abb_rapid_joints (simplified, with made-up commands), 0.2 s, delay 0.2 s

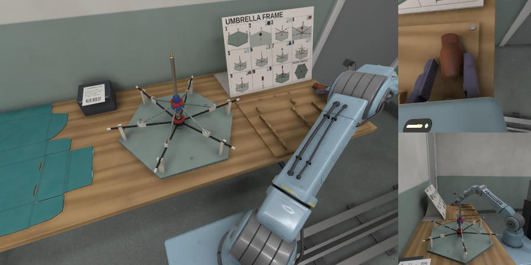R joints 58 57 -17 60 50 85 47, 489 -578 775, 80 15 -58, 18 -98 0, 43. Torso joints 282. Base. Camera 14 159 1267, 63 -22 -75, -33 -95 0
MoveAbsJ [58.1,56.5,-16.9,60.1,49.6,85.4,47.4], v10, fine, tool0;
g_MoveTo 42.9;
Set_torso [282.0];
Set_base [0.0,0.0,0.0];

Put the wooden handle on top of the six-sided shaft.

MoveAbsJ [58.0,56.4,-16.9,60.2,49.6,85.4,47.4], v10, fine, tool0;
g_MoveTo 2.9;
Set_base [0.0,-0.2,0.0];
